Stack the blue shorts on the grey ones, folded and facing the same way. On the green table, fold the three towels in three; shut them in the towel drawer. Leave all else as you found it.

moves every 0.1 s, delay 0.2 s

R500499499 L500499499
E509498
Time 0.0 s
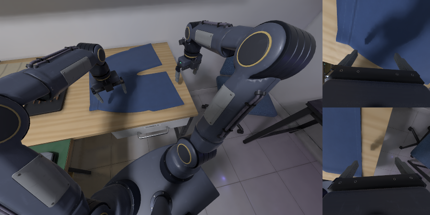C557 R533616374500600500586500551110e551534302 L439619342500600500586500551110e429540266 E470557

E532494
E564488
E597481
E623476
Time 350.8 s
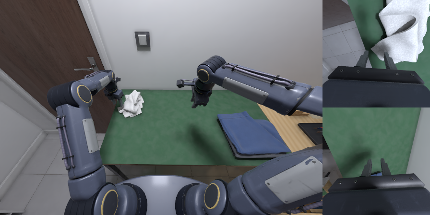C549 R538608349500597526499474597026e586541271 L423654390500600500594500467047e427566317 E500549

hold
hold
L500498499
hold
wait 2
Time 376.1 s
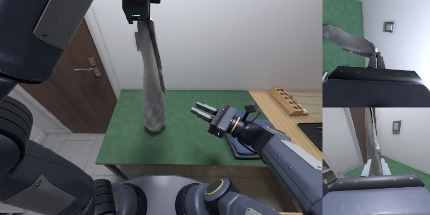C549 R530584324424510565565500576026e545534228 L488523352500567575504426567003e443532265 E500549

hold
hold
hold
hold
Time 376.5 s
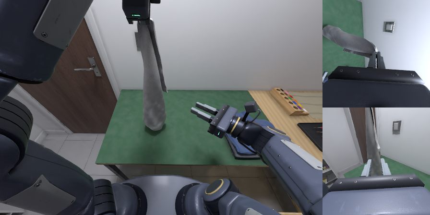C549 R530584324424510565565500576026e545534228 L488523352500567575504426567003e443532265 E500549

hold
hold
hold
hold
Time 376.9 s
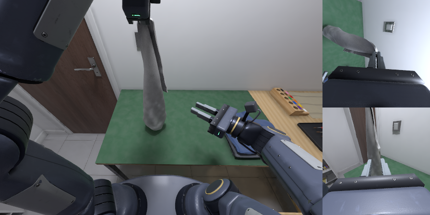C549 R530584324424510565565500576026e545534228 L488523352500567575504426567003e443532265 E500549

hold
hold
hold
hold
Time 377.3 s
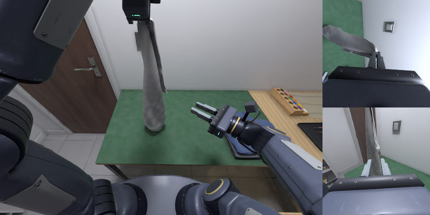C549 R530584324424510565565500576026e545534228 L488523352500567575504426567003e443532265 E500549

hold
hold
hold
hold
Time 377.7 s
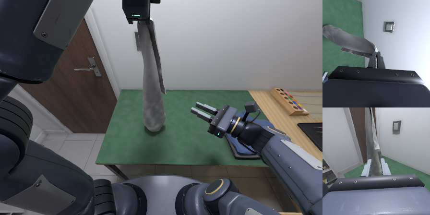C549 R530584324424510565565500576026e545534228 L488523352500567575504426567003e443532265 E500549

hold
hold
hold
hold
hold
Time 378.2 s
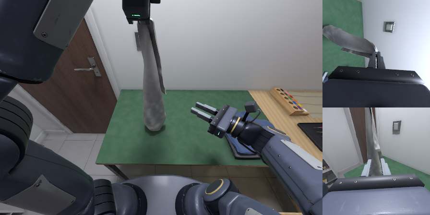C549 R530584324424510565565500576026e545534228 L488523352500567575504426567003e443532265 E500549

hold
hold
hold
hold
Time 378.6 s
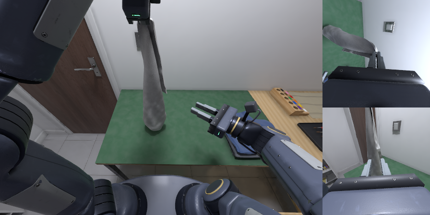C549 R530584324424510565565500576026e545534228 L488523352500567575504426567003e443532265 E500549

hold
hold
hold
hold
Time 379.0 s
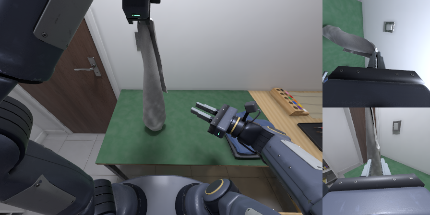C549 R530584324424510565565500576026e545534228 L488523352500567575504426567003e443532265 E500549

R489500510500502500503
R479500520501504501500e506499503
R475500524501506501500 L499499500
R475501525501506501496
R475501524501506501500
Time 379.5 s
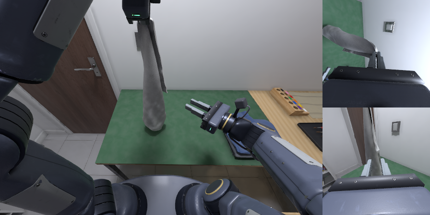C549 R524584330427509567568500574026e547534229 L488523352500567575504425567003e443532265 E500549

R476500523501506502500
R479500519
R484500517
R486500516
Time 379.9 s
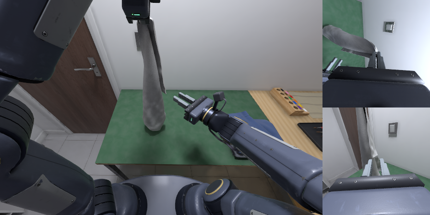C549 R515584339432507573573500568022e554533234 L487523352500567575504426567003e443532265 E500549

R486500515
R488500512
R492499509
R493499507
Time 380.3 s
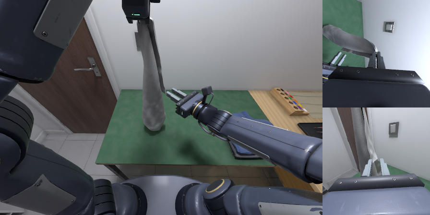C549 R507585347432507573574500568022e566533244 L487523352500567575504425567003e443532265 E500549

R493499506
R494498505e524508517
R494499504e509503512
R493500503e500500508
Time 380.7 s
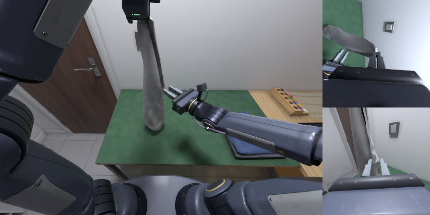C549 R505584350432507573574500568022e579536253 L487523352500567575504425567003e443532265 E500549

R496500502e498500505
R499499500
hold
hold
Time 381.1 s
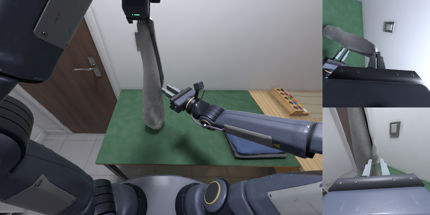C549 R503585352432507573574500568022e581537257 L487523352500567575504426567003e443532265 E500549

hold
hold
hold
hold
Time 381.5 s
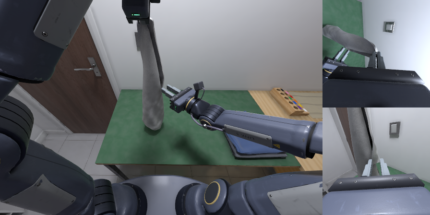C549 R503585352432507573574500568022e581537257 L487523352500567575504426567003e443532265 E500549

hold
hold
hold
hold
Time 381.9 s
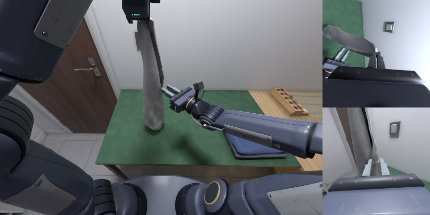C549 R503585352432507573574500568022e581537257 L487523352500567575504426567003e443532265 E500549

hold
hold
hold
hold
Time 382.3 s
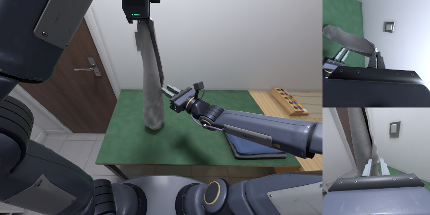C549 R503585352432507573574500568022e581537257 L487523352500567575504426567003e443532265 E500549

hold
hold
hold
R502499495
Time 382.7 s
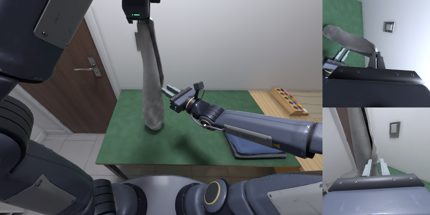C549 R503585352432507573574500568022e581537257 L487523352500567575504426567003e443532265 E500549

R505499490
R507499488
R507499488
R507500489
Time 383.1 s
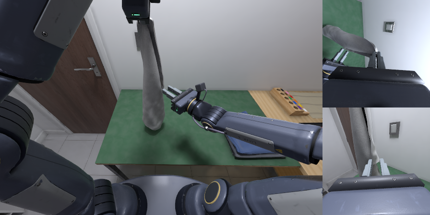C549 R504585350432507573574500568022e579536254 L487523352500567574504426567003e443532265 E500549

R506500489
hold
R501499497
R500499499
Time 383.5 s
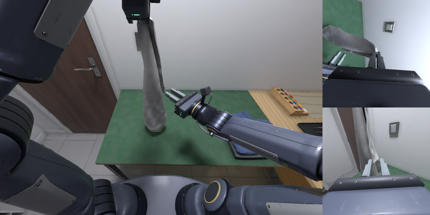C549 R507585346432507573574500568022e574534246 L487523352500567574504426567003e443532265 E500549

hold
hold
hold
hold
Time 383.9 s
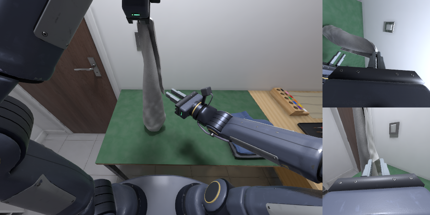C549 R507585345432507573574500568022e574534245 L487523352500567575504426567003e443532265 E500549

hold
hold
hold
hold
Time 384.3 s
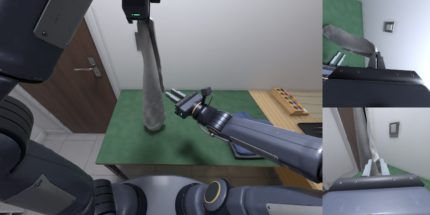C549 R507585345432507573574500568022e574534245 L487523352500567575504426567003e443532265 E500549

hold
hold
hold
hold
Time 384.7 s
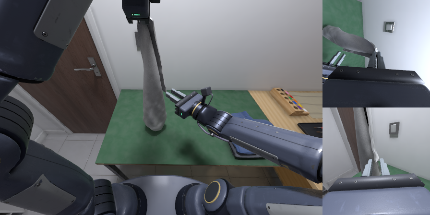C549 R507585345432507573574500568022e574534245 L487523352500567575504426567003e443532265 E500549

hold
hold
hold
hold
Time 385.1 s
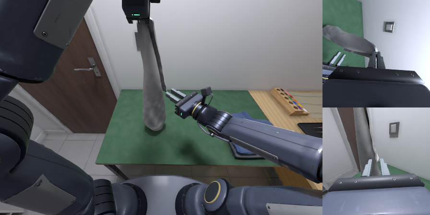C549 R507585345432507573574500568022e574534245 L487523352500567575504426567003e443532265 E500549

hold
hold
hold
hold
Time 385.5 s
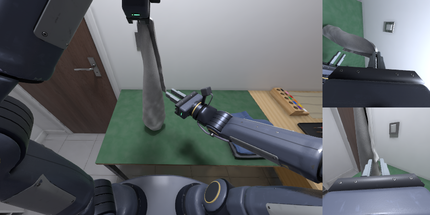C549 R507585345432507573574500568022e574534245 L487523352500567575504426567003e443532265 E500549

hold
hold
hold
hold
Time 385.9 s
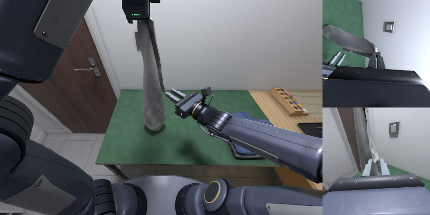C549 R507585345432507573574500568022e574534245 L487523352500567575504426567003e443532265 E500549

hold
hold
hold
hold
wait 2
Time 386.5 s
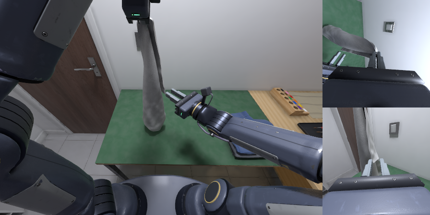C549 R507585345432507573574500568022e574534245 L487523352500567575504426567003e443532265 E500549

hold
hold
hold
hold
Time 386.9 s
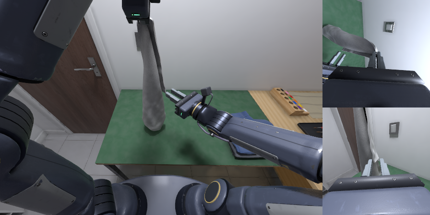C549 R507585345432507573574500568022e574534245 L487523352500567575504426567003e443532265 E500549

hold
hold
hold
hold
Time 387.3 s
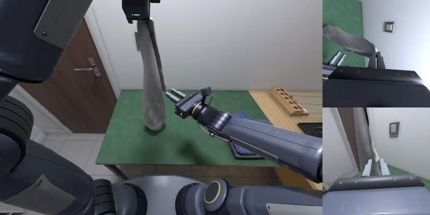C549 R507585345432507573574500568022e574534245 L487523352500567575504426567003e443532265 E500549

hold
hold
hold
hold
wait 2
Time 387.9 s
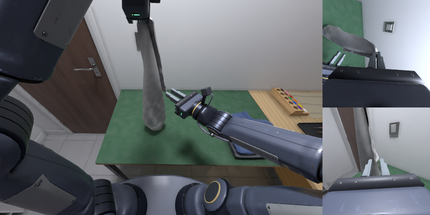C549 R507585345432507573574500568022e574534245 L487523352500567575504426567003e443532265 E500549

hold
hold
hold
hold
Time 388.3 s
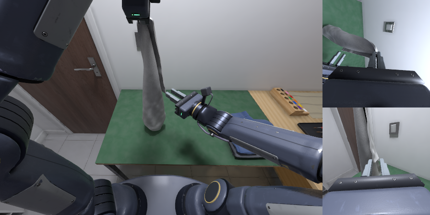C549 R507585345432507573574500568022e574534245 L487523352500567575504426567003e443532265 E500549

hold
R499499499500500499503
R498499497499500499500
R497499496498500498506
R497500495498500498500
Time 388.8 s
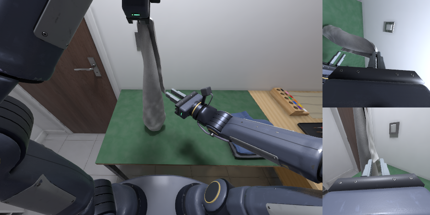C549 R507585345433507573574500568022e573534245 L487523352500567575504426567003e443532265 E500549

R496499496498500498500
R495500499498500498500
R495500502498500498500
R495500504498500498500
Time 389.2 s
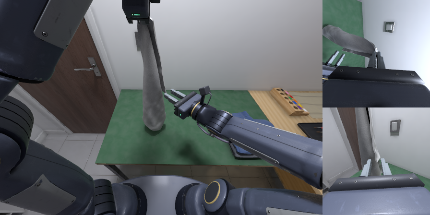C549 R506585344433511573574500568028e572534242 L487523352500567575504426567003e443532265 E500549

R495499504498500498500
R495499504
R496500503499500498500
R498500504498500498500
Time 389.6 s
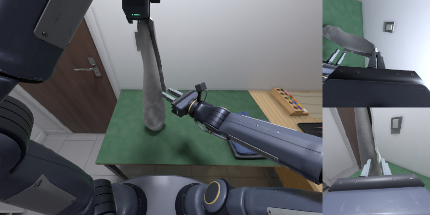C549 R504585346433515573574500568028e573534244 L487523352500567575504426567003e443532265 E500549

R499500505498500498503
R501501505
R501500505499500499497
R500500505498500499500
